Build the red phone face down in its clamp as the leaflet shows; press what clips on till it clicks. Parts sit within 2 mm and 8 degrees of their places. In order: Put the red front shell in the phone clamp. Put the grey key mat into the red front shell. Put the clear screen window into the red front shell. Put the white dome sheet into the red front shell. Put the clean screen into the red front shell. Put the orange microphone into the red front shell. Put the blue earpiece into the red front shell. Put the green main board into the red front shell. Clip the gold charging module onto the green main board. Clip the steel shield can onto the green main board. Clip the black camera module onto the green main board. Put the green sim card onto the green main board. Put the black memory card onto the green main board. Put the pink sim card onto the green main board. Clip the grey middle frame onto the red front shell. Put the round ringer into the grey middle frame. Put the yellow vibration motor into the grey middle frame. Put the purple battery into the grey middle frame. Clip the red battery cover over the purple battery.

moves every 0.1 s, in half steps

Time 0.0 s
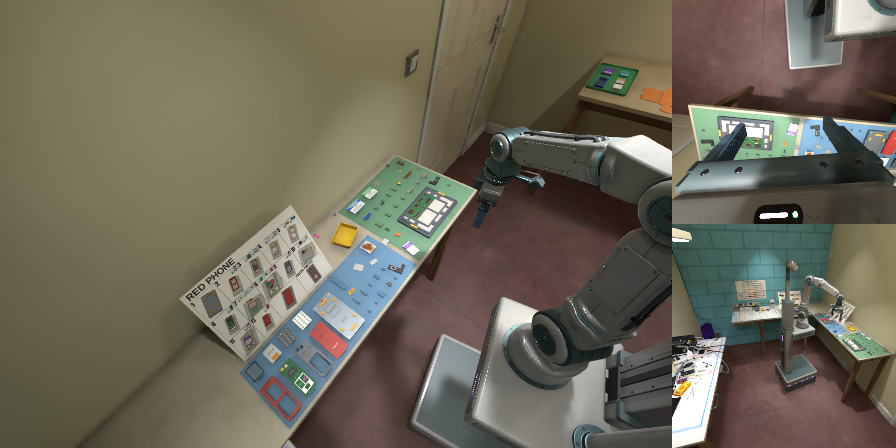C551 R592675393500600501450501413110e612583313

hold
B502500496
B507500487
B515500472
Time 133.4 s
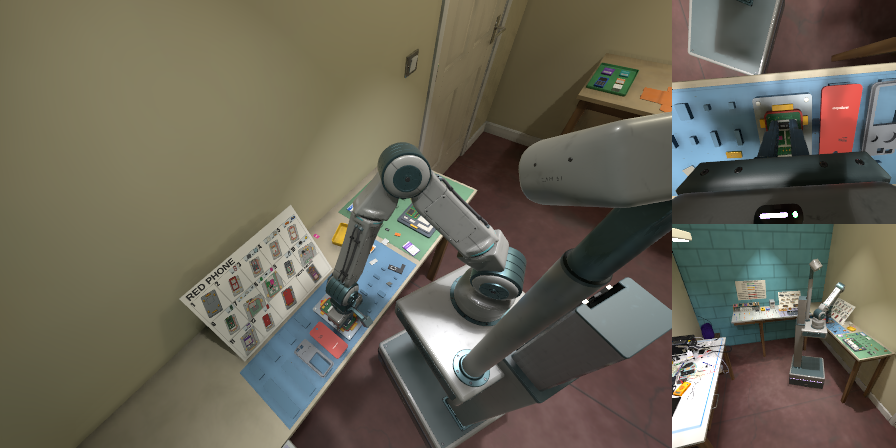C551 R489742340500600500435500424014e527610369

hold
R500500500500500500505
hold
hold
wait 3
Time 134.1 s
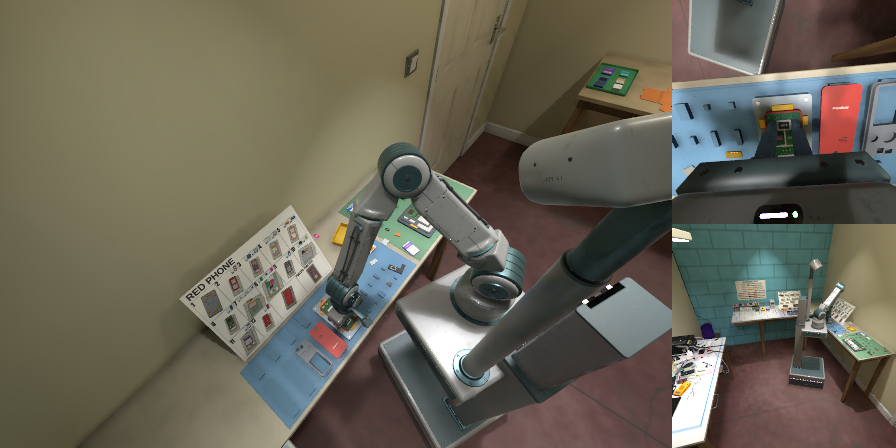C551 R489742340500600500435500424019e527610369

R502480501
R501462508500500500513
R498452540500500503500
R495456575
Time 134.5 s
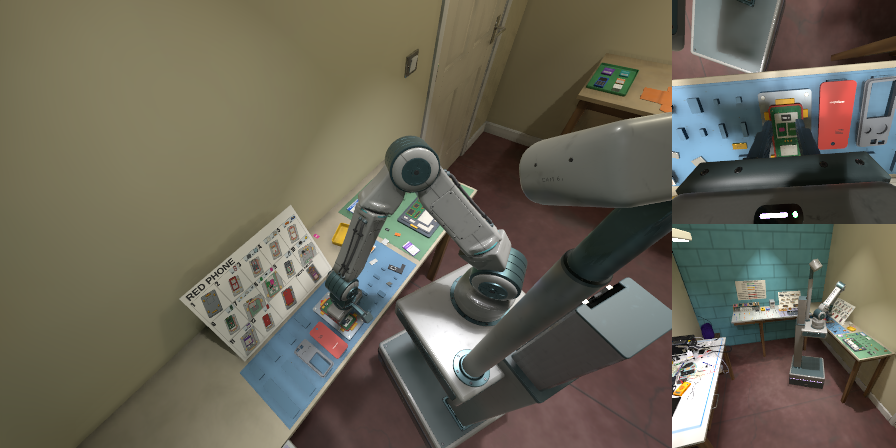C551 R489736343499600500435500424032e532606372

R492472607502498504500
R491490626504498505500e540500561
R489500632505498504500e535510565
R486502636505500504500e532514562
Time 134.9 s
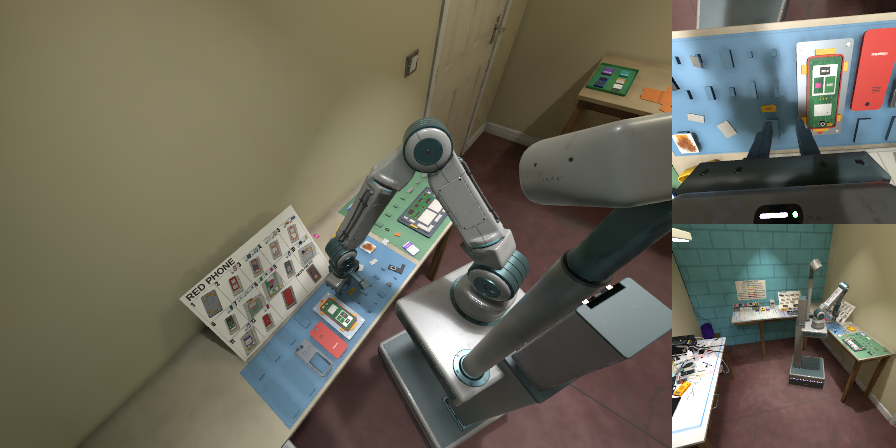C551 R487733368497600502436500423032e541605384

R485500634504498505500e532516558
R488500634504498505500e532518558
R485500634505498506500e528524557
R479500632505500506500e524528556
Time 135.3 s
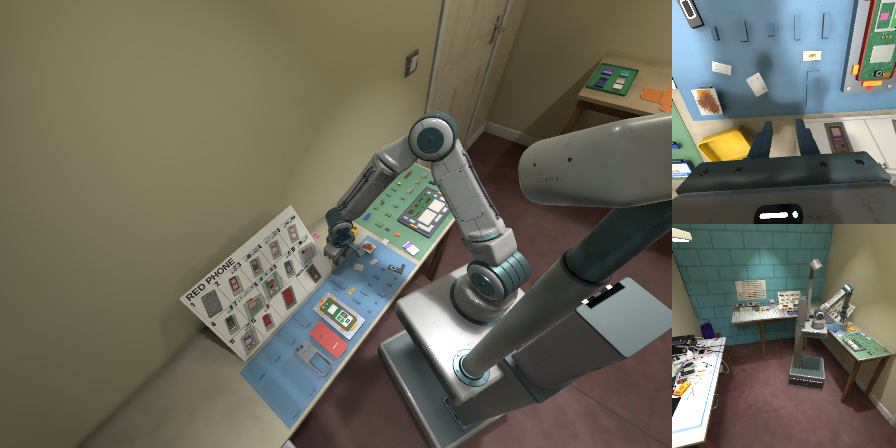C551 R484733396493600505437500423032e548610396

R463500626505500506500e510540554
R445500621505498504500
R423500607505498504500
R410502591504500505500
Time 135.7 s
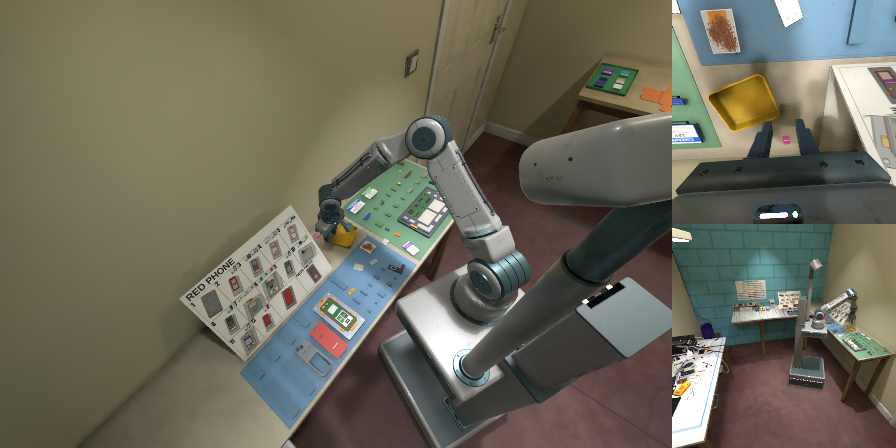C551 R474732421490599508438500422032e548620407

R417512568504500505500
R435524547
R461534524
R481536509
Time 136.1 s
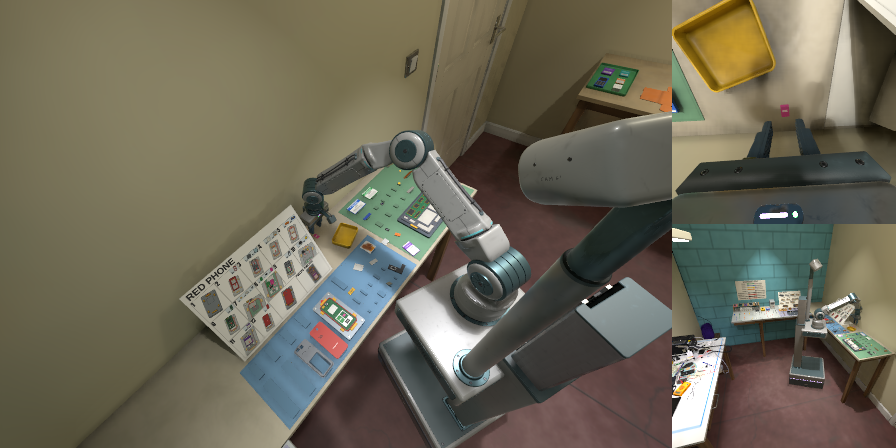C551 R461736431488599509438500422032e540632411

R494524501
R500510497502500501500
hold
hold
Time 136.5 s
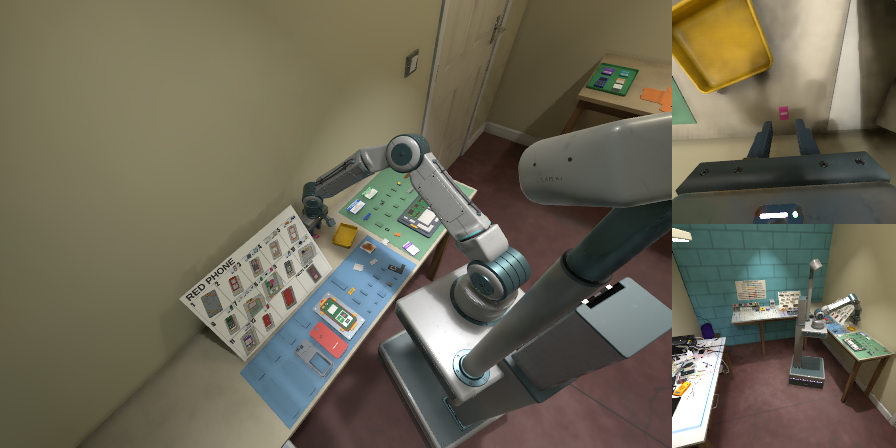C551 R460740432488599510438500422032e538633411

R500510500500498500489e501510508
R498524499
R497530500
R498528499
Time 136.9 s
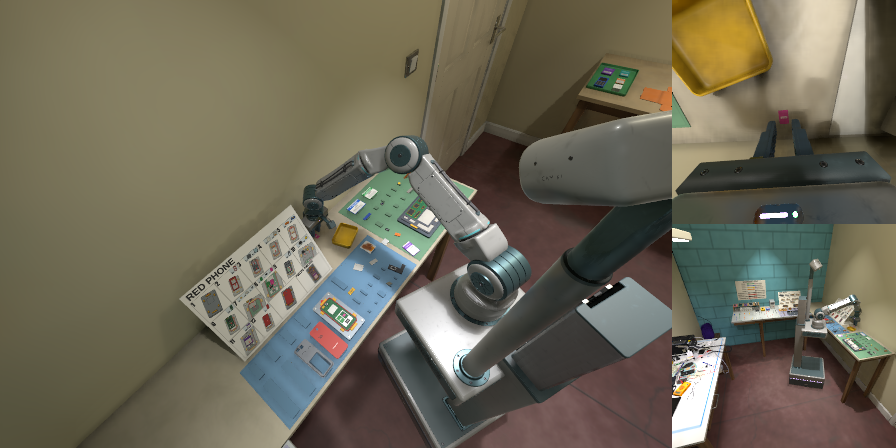C551 R459744432488599510438500421021e537636412

R500520500
R503514500
R500508500
R500506500
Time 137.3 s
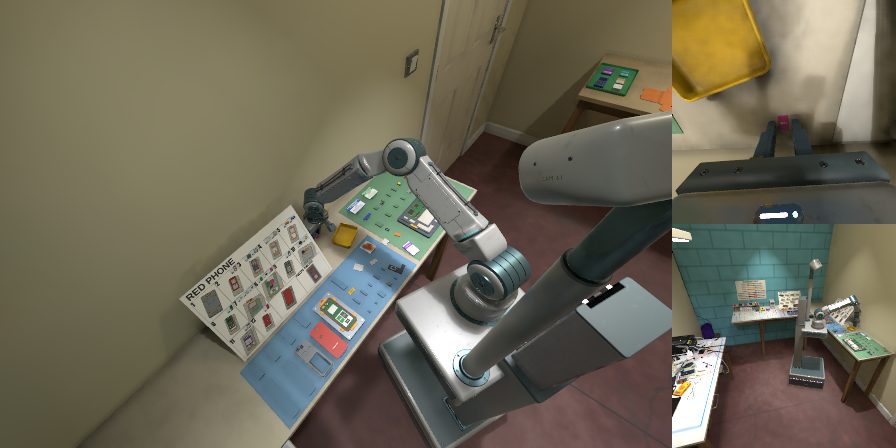C551 R459747432488599510438500421022e536638413

hold
R500506500
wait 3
R500504500
hold
R500504500499500502497
hold
R498504499500500500497
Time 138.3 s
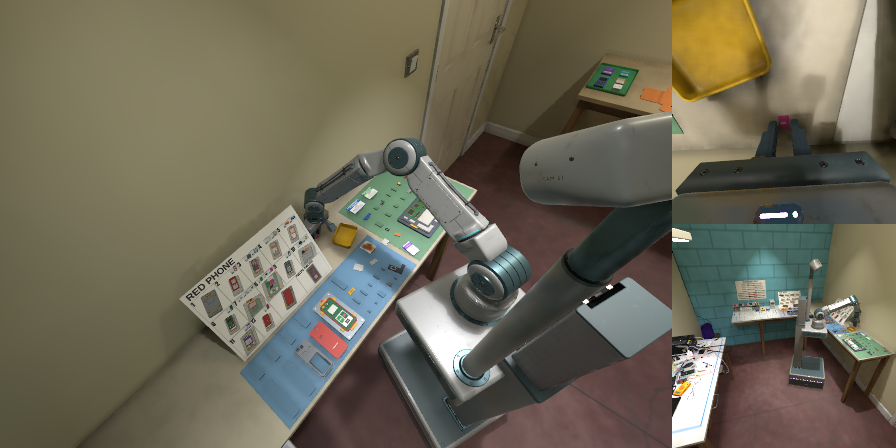C551 R459747432487599510438500421019e536638413

hold
R498504499500500500497
hold
R500504500500500500497
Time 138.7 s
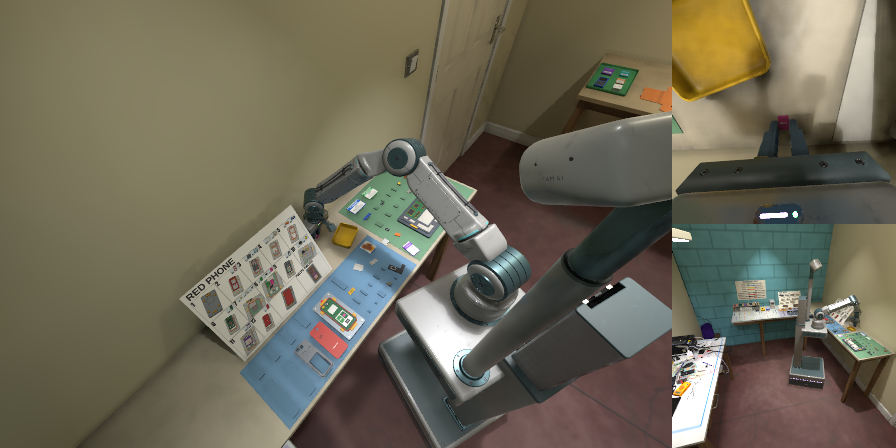C551 R459747432488599510438500421014e536638413

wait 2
R500504500499500502496
R500504500500500500508
R500502500500500500500
R500486500
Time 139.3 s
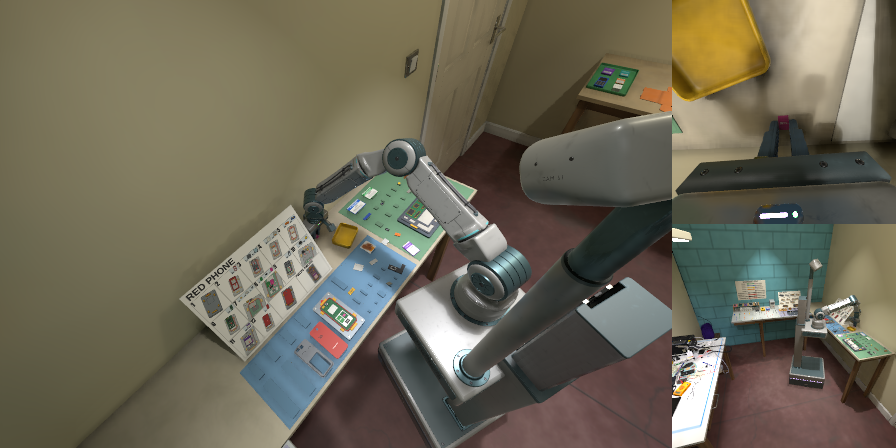C551 R459747432488599510438500421014e536638413

R504464498
R517434487
R537420472
R566440449e552420476
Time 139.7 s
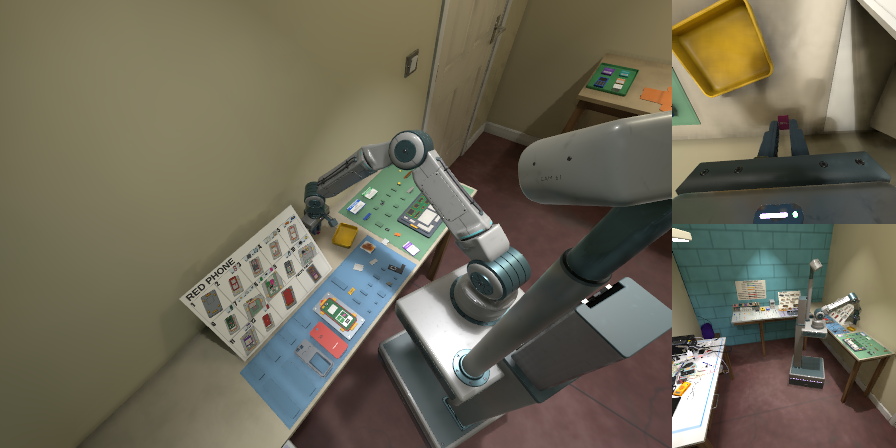C551 R463736429487599510438500421014e541628410

R588474425e552422469
R589494407e537428455
R579498394498502499500e521434444
R555500379e499444436
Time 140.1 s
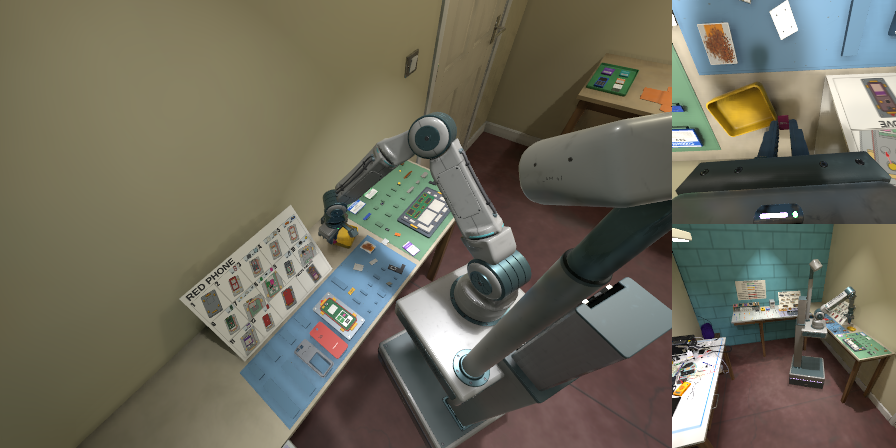C551 R478732414487599510438500422014e549612401

R535502372e483456428
R519500368500502500500e472466426
R510500367
R505500366
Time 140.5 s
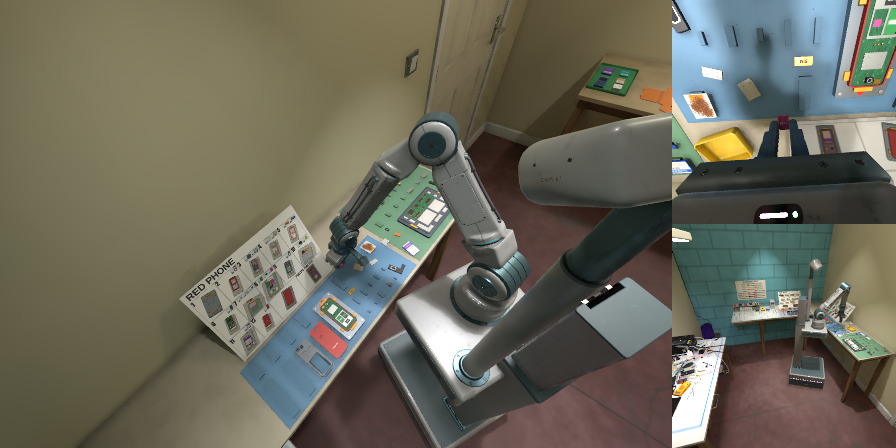C551 R485732384487599510437500423014e545604385

R505500366
R504500367
R504502375500502500500e467496432
R503514396
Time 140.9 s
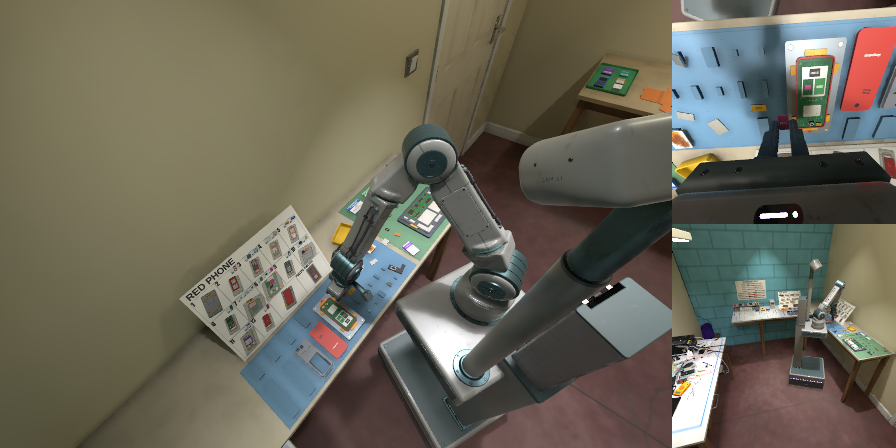C551 R485733357487599511436500423014e538601369

R503526424
R502536457
R501538481
R502526497
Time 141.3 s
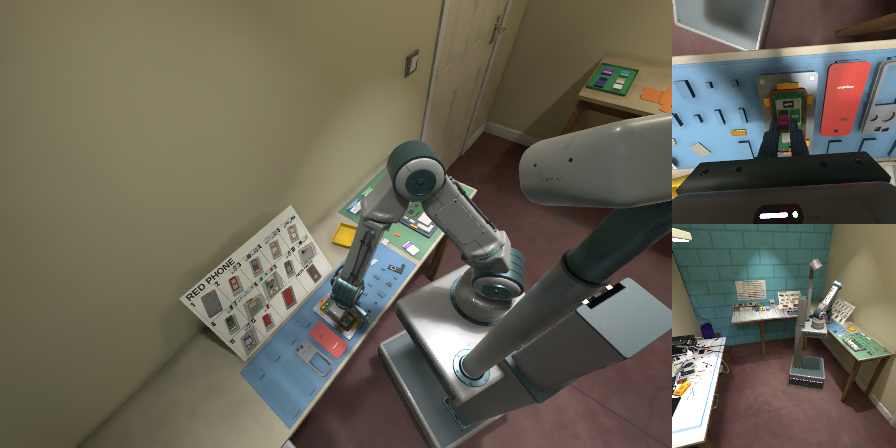C551 R486739346487599510436500423014e530605362

hold
hold
hold
R499504502
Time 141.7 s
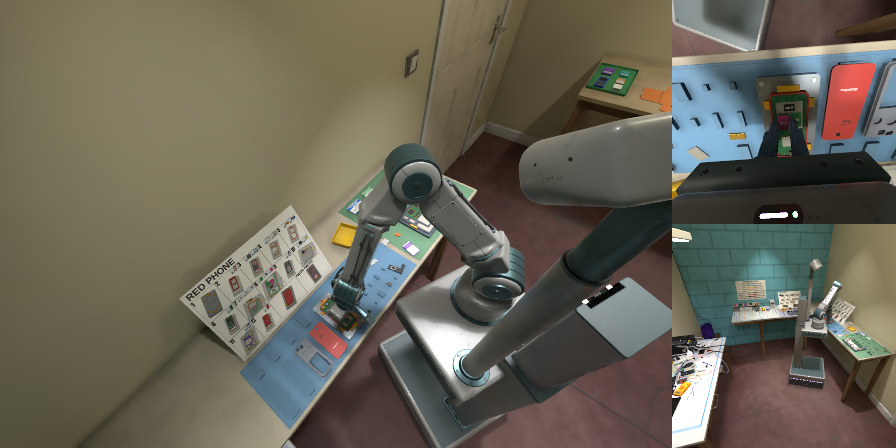C551 R486740346487599510436499423014e529605361

R497510500
hold
hold
R500498500500500500500
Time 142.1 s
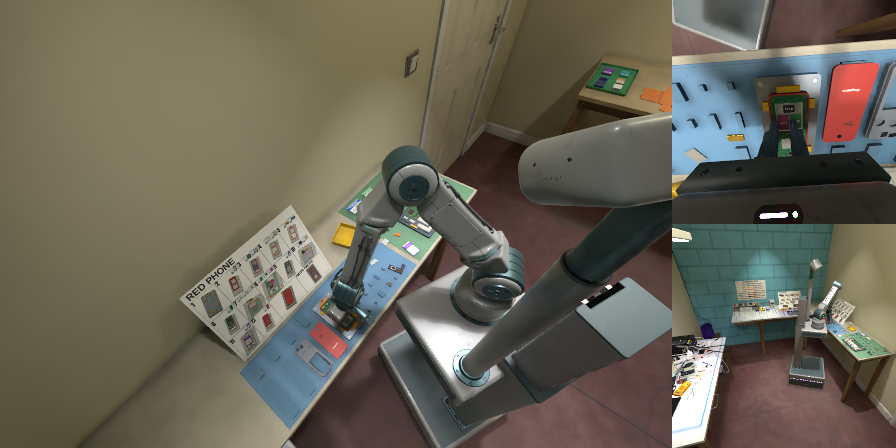C551 R486742346487599510436500423014e528606361

hold
hold
R500500500498500499500
R500500500498500496500
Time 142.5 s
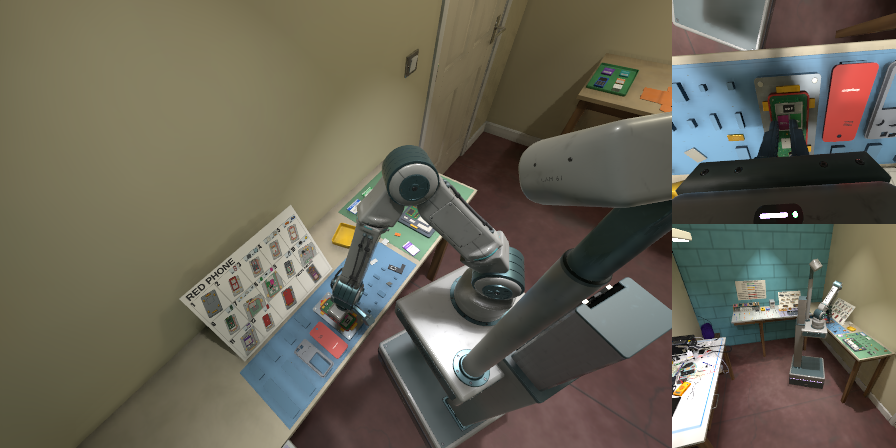C551 R486742346487599510436500423014e528606361

hold
hold
hold
R503500500500500503500
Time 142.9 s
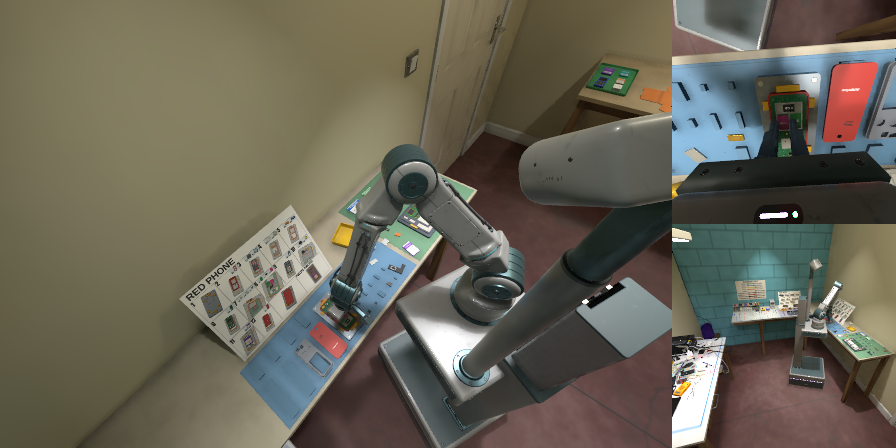C551 R486742346489599509436500423014e528607363

hold
R501500498
hold
hold
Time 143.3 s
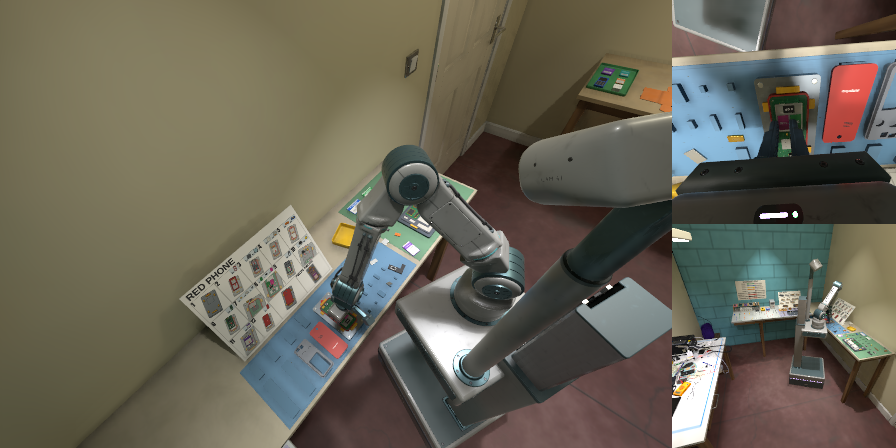C551 R486742346488599510436500423014e528606362

hold
R500500500502500501514
R500500500502500501505
hold
hold
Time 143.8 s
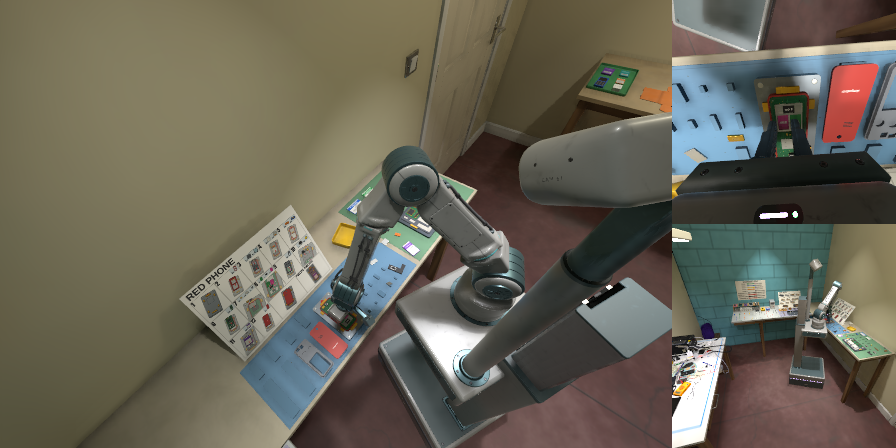C551 R486742346487599510436500423019e528606361

hold
hold
R500486500
R498470496498500499540
R485458479498500496540
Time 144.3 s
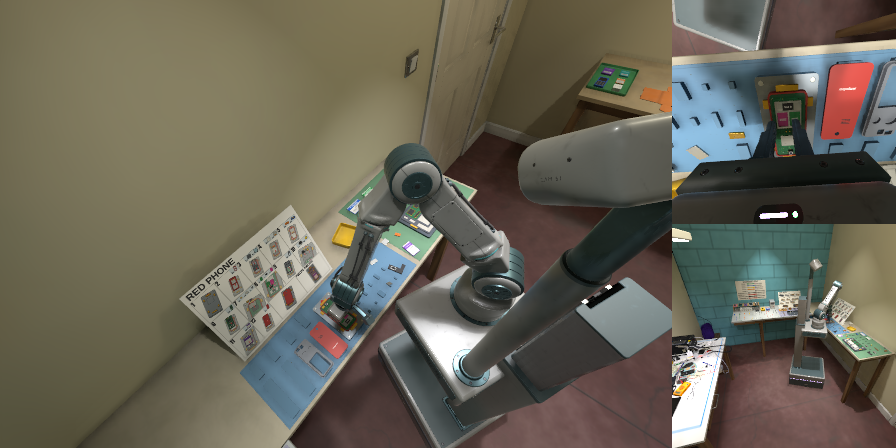C551 R486740345487599510436500423022e530605362

R470460459496500495531
R452476433493500493500
R441492418491498491500
R435500409493498490500e442552495
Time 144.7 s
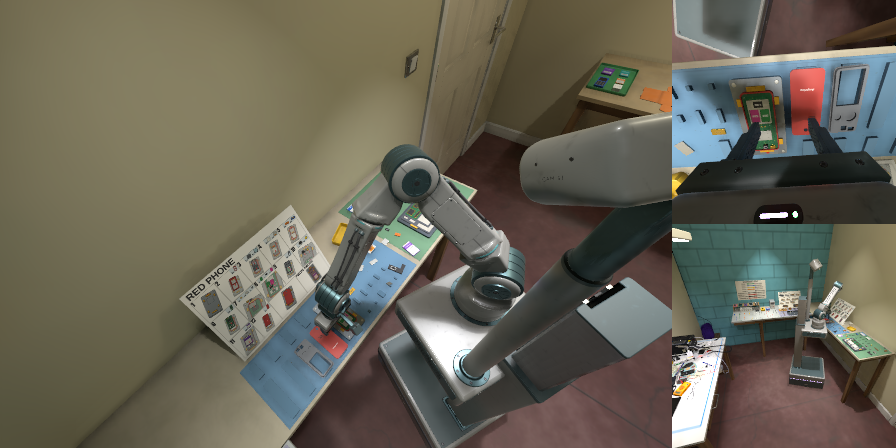C551 R477733333492600506436500423068e527608363

R435500409493498490500
R442500419493500493500
R450502432495500494500
R468508455495500496500
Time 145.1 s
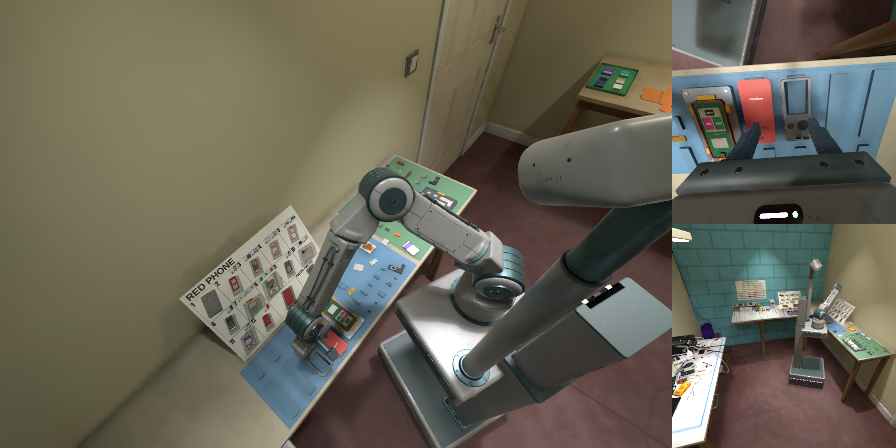C551 R466733318498600502436500423068e516618359

R483514476
R494512491
R497504498500500500500
hold
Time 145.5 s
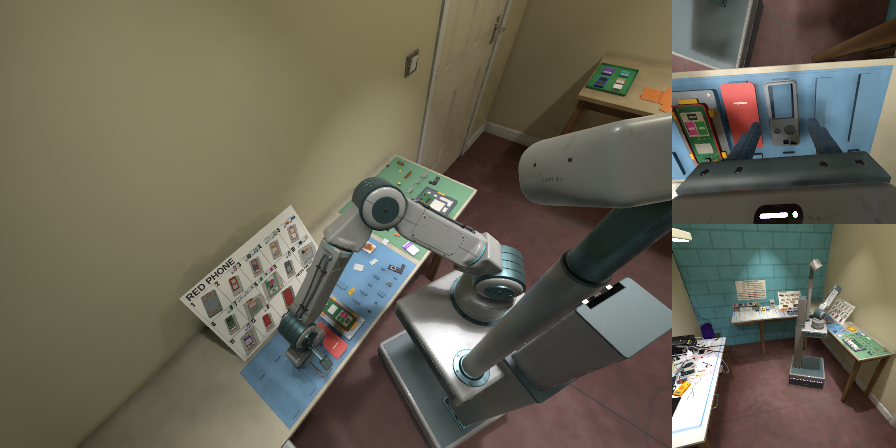C551 R462736313500600500437500423068e513621358

hold
hold
hold
R502514501500500500489
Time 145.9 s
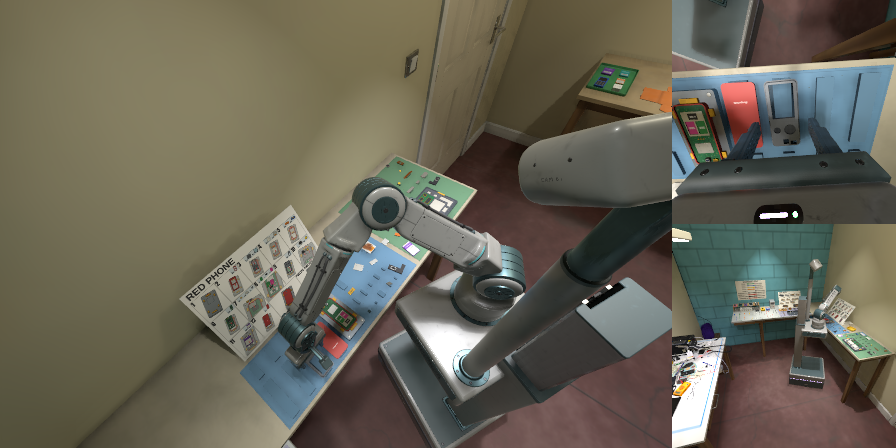C551 R462736313500600500437500423068e513621358

R502528501
R500532500
R500528500
R502524501
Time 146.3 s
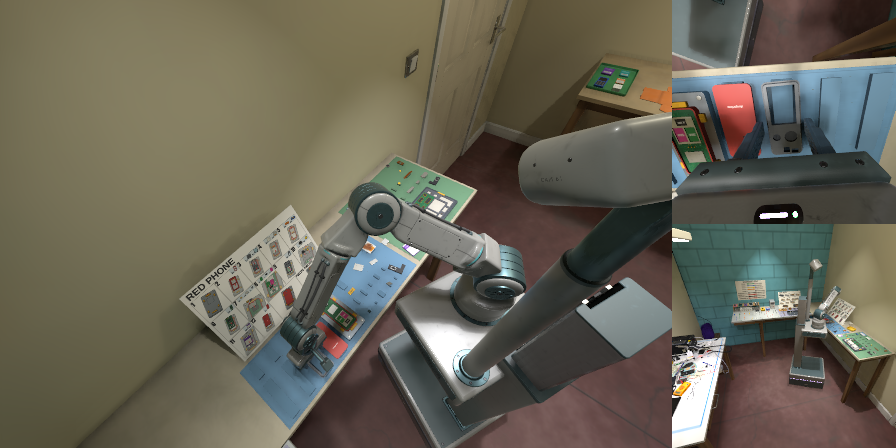C551 R462742313500600500437500423057e511624357

R500522500
R500512500
hold
hold
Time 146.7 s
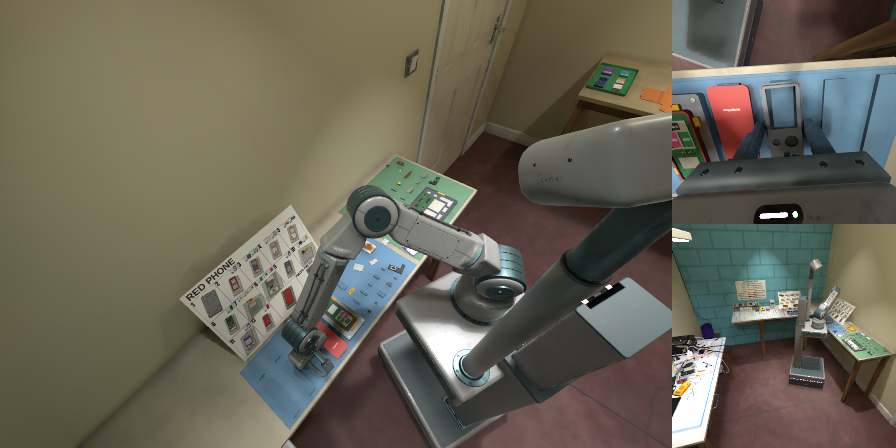C551 R462744313500600500437500423057e510626356

hold
R500500500500498500497
hold
R500500500500500500497
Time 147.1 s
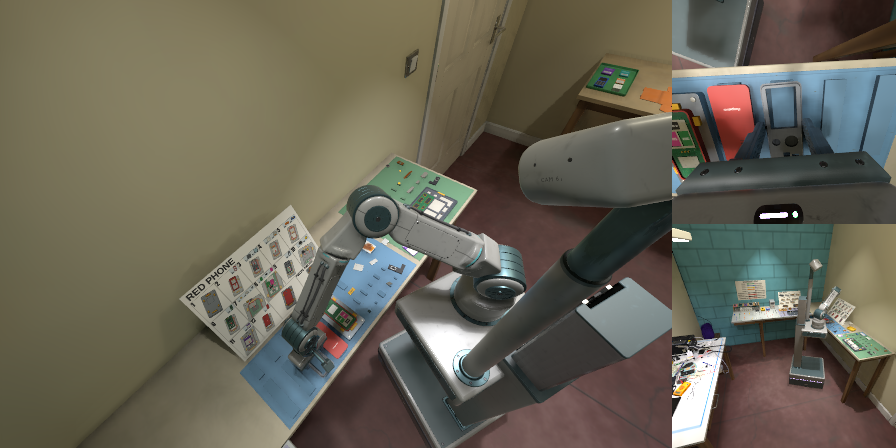C551 R462744313500600500437500422051e510626356

hold
R500500500500500500497
hold
hold
hold
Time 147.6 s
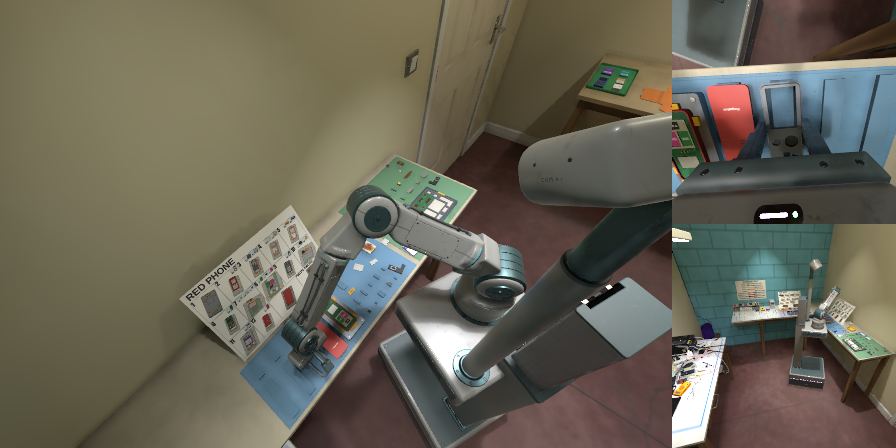C551 R462744313500600500437500422050e510626356

R500480503e506492512
R506462509
R524460539499502502500
R543470570
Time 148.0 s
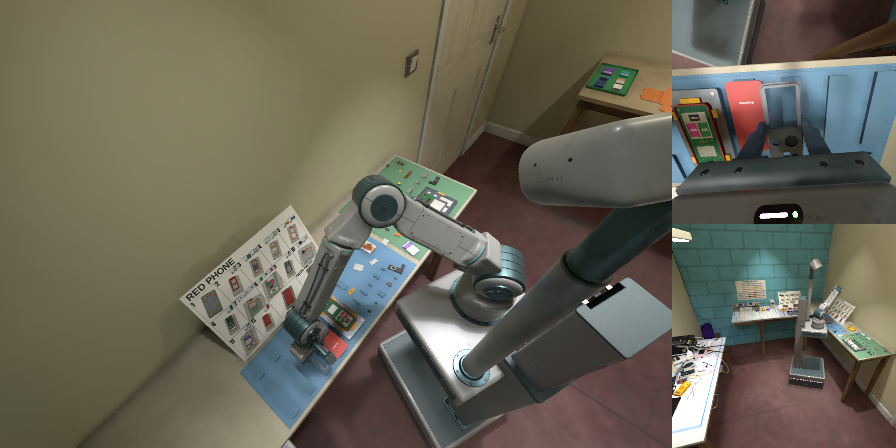C551 R465738318499600500437500423050e513622360

R556482597500502500500
R562492609500504500500
R562500606e553468560
R556502594500502497500
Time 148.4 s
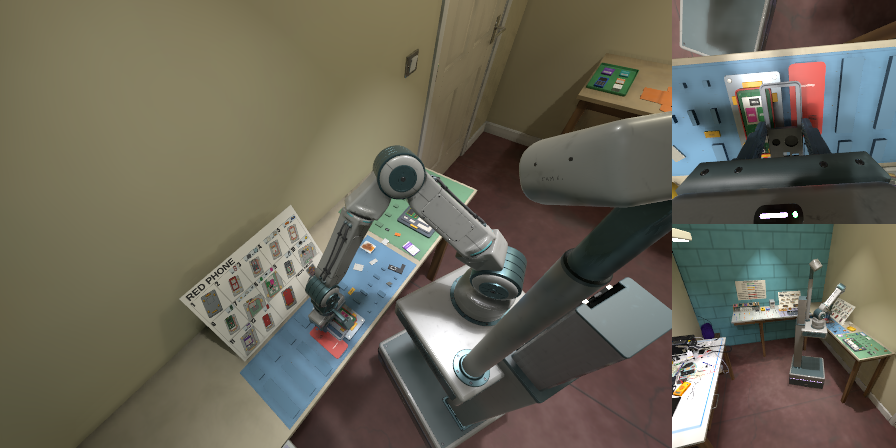C551 R478737340499600500435499424050e525613371

R538512564500502497500
R520522534
R507518510
hold
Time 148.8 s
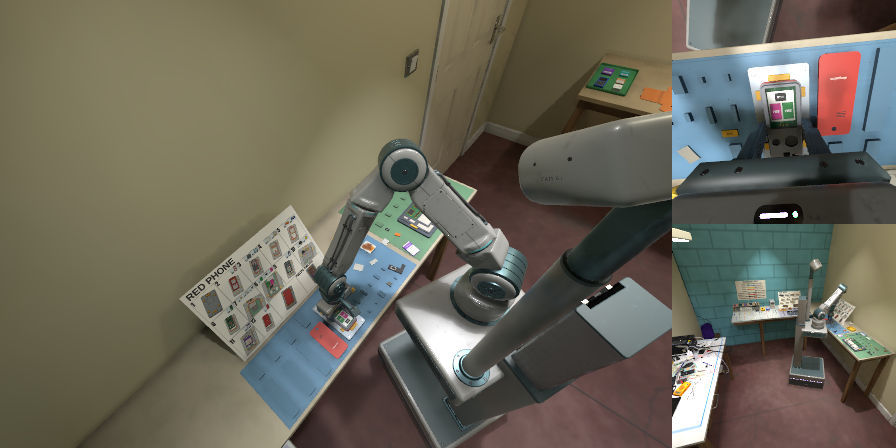C551 R481740346500600500434500424050e527612376

hold
hold
R502506501
R502512501
R502514501
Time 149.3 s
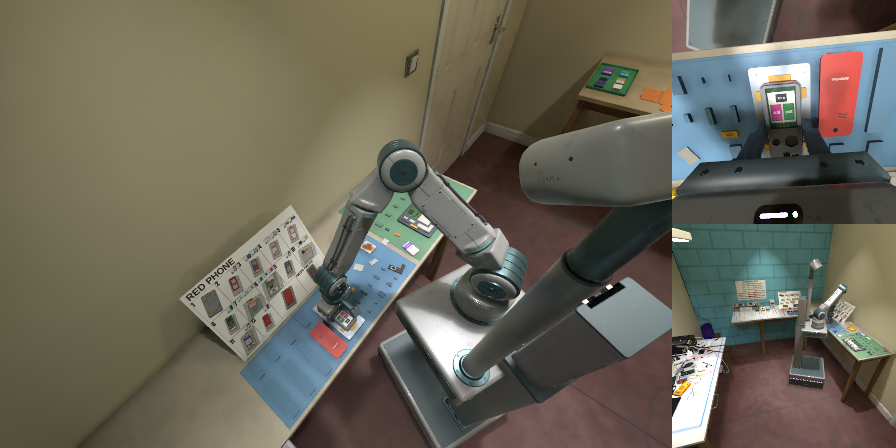C551 R482741346500600500434500424050e526613376

R500512500
R500508500
R500508500
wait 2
R500504500500500500495
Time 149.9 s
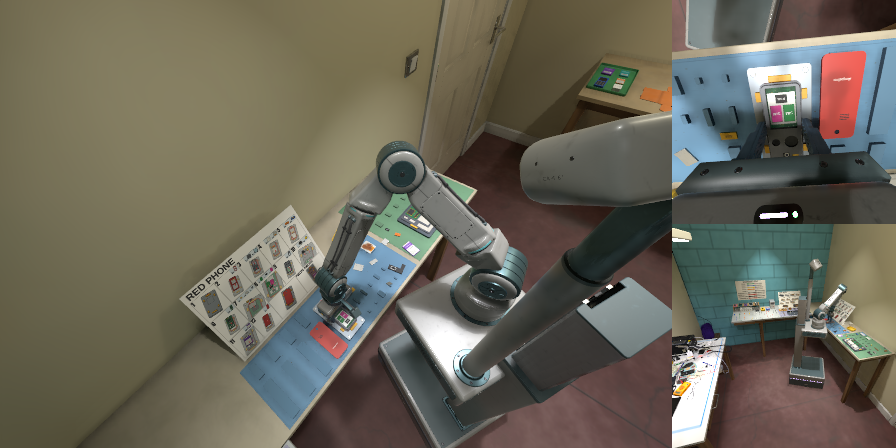C551 R482742346500600500435500424050e526613376

R500500500500500500506
hold
hold
hold
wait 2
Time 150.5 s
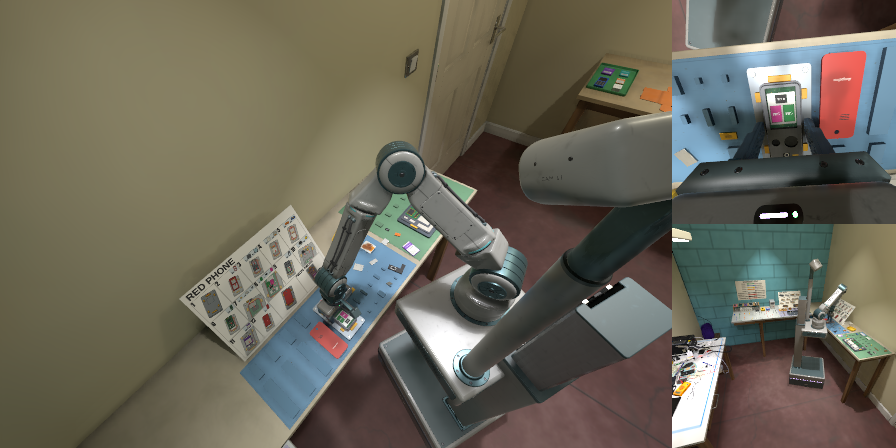C551 R482742346500600500435500424056e526613376

R502482501
R504464508500500500482
R512454535502500501500
R523458568500500503500
